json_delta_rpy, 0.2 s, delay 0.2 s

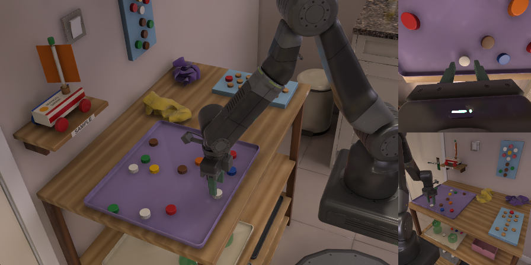R 450 191 887, 0 0 -100, 5 -100 0, 44. Base. Camera 61 966 1750, 39 -69 -61, -89 -45 -6

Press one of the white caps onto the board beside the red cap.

{"arm": {"position": {"x": -0.2, "y": 0.1, "z": -5.6}}}
